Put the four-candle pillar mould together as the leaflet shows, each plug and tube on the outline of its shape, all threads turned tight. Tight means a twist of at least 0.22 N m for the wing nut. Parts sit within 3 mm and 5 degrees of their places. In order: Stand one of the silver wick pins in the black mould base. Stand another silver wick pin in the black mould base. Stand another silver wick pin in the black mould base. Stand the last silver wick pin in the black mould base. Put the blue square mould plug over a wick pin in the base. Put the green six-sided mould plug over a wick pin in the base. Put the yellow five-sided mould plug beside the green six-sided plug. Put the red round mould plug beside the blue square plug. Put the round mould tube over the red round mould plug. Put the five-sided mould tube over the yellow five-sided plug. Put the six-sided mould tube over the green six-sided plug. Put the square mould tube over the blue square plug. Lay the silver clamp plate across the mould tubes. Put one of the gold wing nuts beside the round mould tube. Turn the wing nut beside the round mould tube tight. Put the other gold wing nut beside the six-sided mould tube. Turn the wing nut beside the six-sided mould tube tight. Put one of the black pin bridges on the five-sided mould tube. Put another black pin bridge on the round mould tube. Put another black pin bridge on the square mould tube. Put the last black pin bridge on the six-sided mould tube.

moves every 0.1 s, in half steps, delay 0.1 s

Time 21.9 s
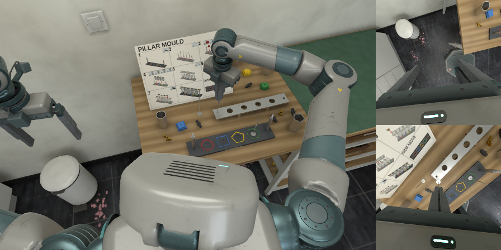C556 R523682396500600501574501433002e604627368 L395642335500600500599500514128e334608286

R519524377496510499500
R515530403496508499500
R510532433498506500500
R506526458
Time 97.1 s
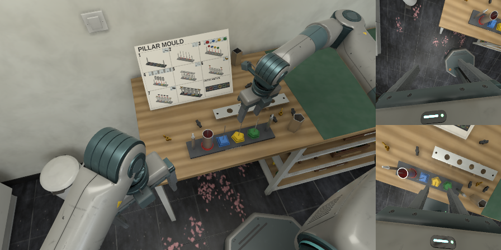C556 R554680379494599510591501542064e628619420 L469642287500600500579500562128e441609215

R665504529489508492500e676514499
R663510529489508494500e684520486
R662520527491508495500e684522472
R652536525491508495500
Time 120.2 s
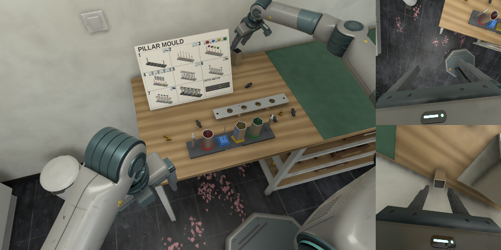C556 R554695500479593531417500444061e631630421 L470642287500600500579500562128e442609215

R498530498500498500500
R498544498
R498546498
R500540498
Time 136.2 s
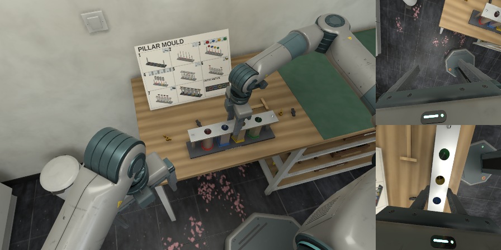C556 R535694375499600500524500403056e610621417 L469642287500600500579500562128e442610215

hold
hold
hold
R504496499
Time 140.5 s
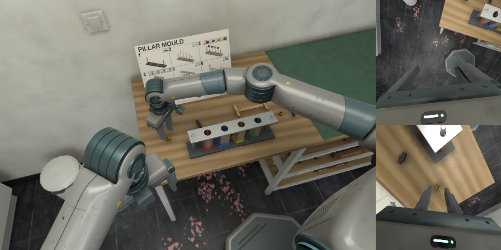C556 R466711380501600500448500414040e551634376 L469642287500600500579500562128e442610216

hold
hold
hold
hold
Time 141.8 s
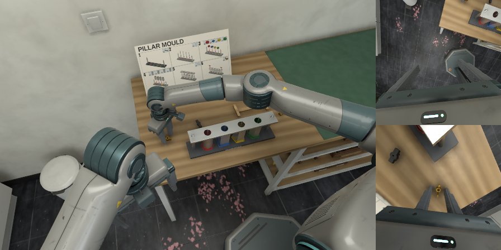C556 R466720380500600500448500415040e551640375 L469642287500600500579500562128e442610216

R504500499
hold
R504498499500500500460
hold
hold
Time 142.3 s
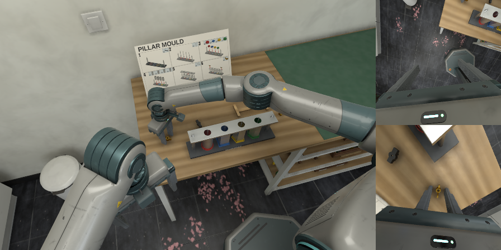C556 R466721380500600500448500415018e550640374 L469642287500600500579500562128e442610216

hold
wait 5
R506496499
hold
hold
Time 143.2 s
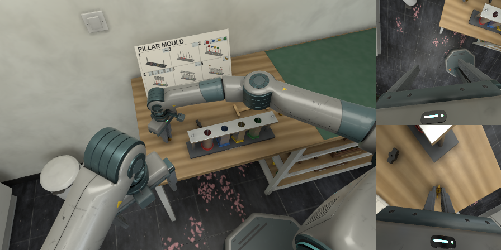C556 R466720380500600500448500415016e551640375 L469642287500600500579500562128e442610216

hold
hold
R506482499500496502500
R513462496500490502500
R529428492500478500500
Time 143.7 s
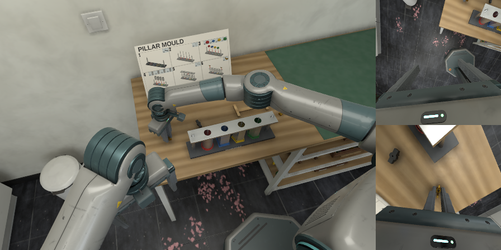C556 R467718379500600500449500414016e552638377 L469642287500600500579500562128e442610216

R547398487500464500500
R565376484500450500500
R578366480498438498500
R589374475498430498500
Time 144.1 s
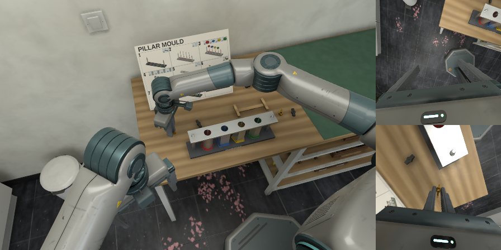C556 R474703378499600501468500405016e558630384 L469642287500600500579500562128e442610216

R591390473498426498500
R585420477498432498500
R572446481498442498500
R555468486498456498500
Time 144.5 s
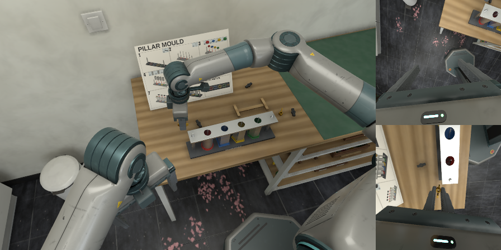C556 R489686374500600500511500401016e571617396 L470642287500600500579500562128e442610216

R538484490498470498500
R521492493
hold
R506496499500498500500
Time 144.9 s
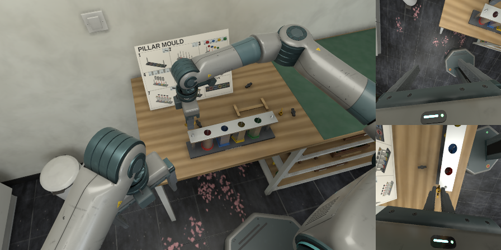C556 R493684372501600500523499403016e574616398 L469642287500600500579500562128e442610216

hold
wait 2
R506500487
R510500475
R514504464502498500500e497494495
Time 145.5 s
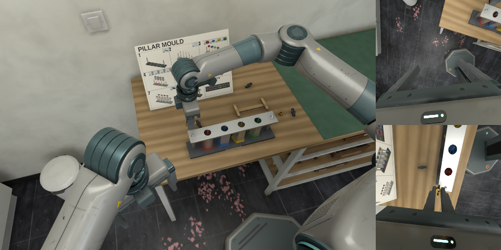C556 R493684371501600500524500403016e574616398 L469642287500600500579500562128e442610216

R514508462
R510510471
R509510483
R505510495
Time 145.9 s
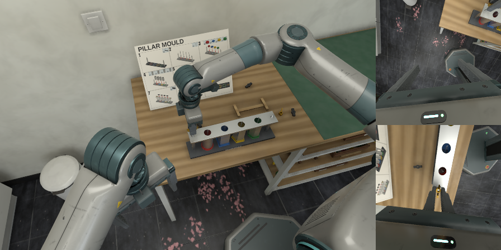C556 R495685366500600501525501403016e574615398 L470642287500600500579500562128e442610216

R504510499
R504514501
R504516499
R502518498
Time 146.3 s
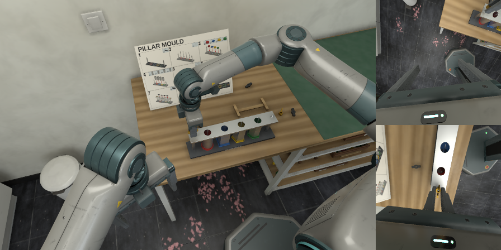C556 R495688366501600500525500403016e574617398 L469642287500600500579500562128e442610216

R502518498
hold
hold
hold
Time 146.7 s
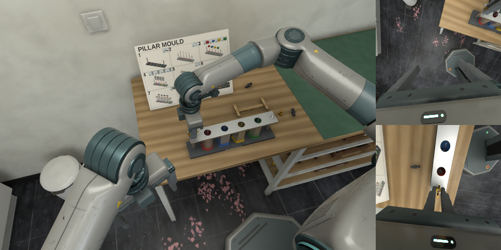C556 R495690366501600501525500403016e573618398 L469642287500600500579500562128e442610216

R504500499500524502500
R504500499500552502500
R504500501500584500500
R504500501500608500500
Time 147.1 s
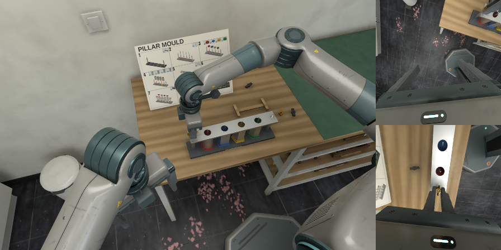C556 R495690366500600501508501400016e574618398 L469642287500600500579500562128e442610216

R504500501500620500500
R504500499500626500500
R504500499500628500500
R504500499500628500500
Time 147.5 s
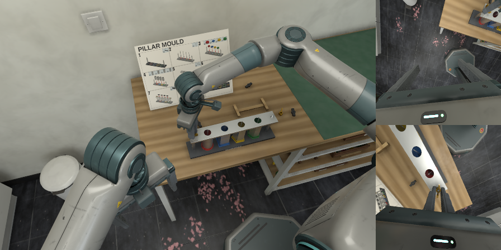C556 R495690366500600500444500417016e574616398 L469642287500600500579500562128e442610216

R504500499500628500500
R504500499500626500500
R504500499500610500500e497488495
R504500499500586500500
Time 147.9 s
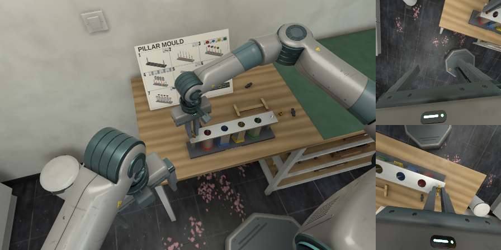C556 R495691366500600500406500466016e574615398 L469642287500600500579500562128e442610216

R504500499500554500500
hold
hold
hold
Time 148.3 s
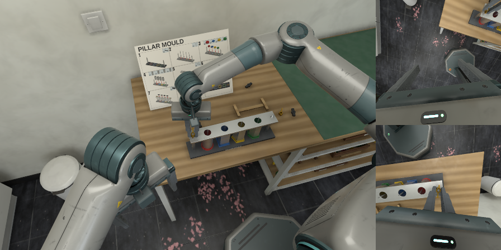C556 R495691366500600500400500505016e574613397 L469642287500600500579500562128e442610216

hold
hold
R504500499500500500534
hold
hold
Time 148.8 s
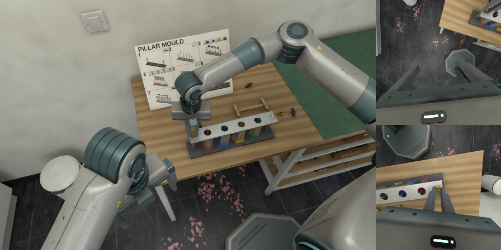C556 R495691366500600500400500506016e574613397 L469642287500600500579500562128e442610216

hold
R500492500
R496482499
R489478492500496500500
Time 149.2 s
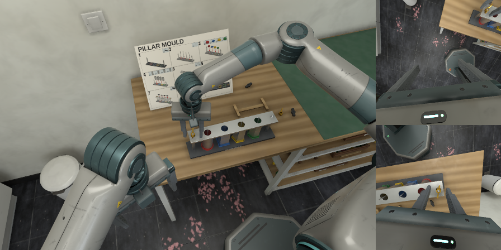C556 R495690366501600500400501506050e573612397 L469642287500600500579500562128e442610216

R487484482500492500500
R482492469500486500500
R478496458500482500500
R474498460500478500500
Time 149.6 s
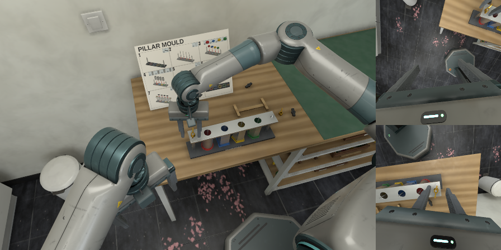C556 R492688363501600500400501500050e570612394 L469642287500600500579500562128e442610216

R468498469500478500500
R466498485500476502500
R465498503500476502500
R468498521500476502500
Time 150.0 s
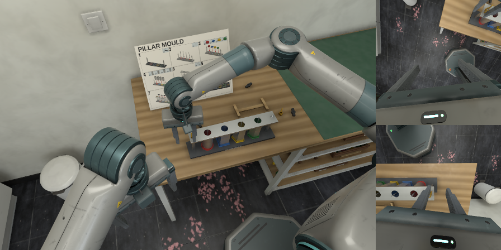C556 R487688358501600500401501488050e565613390 L470642287500600500579500562128e442610216

R474498537502476500500
R485500546502476500500
R498500550502476502500
R513500547500476502500
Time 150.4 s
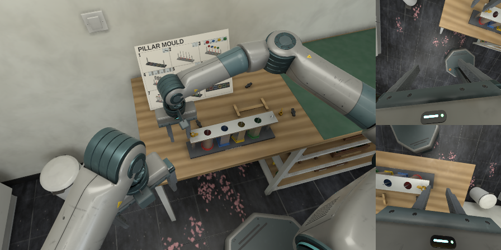C556 R483688363501600500403501474050e564615389 L469642287500600500579500562128e442610216

R525498536500476502500
R535498520500476500500
R544498505500476500500
R548498487500476500500
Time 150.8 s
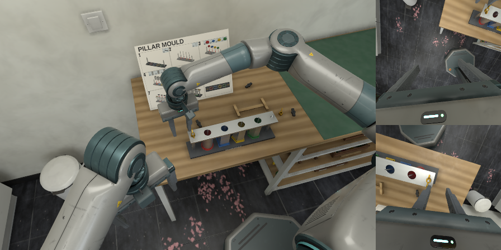C556 R485688369500600500407500463049e567615392 L469642287500600500579500562128e442610216

R549498471500476500500
R545498454500474500500
R537498445500476498500
R524498439500476498500
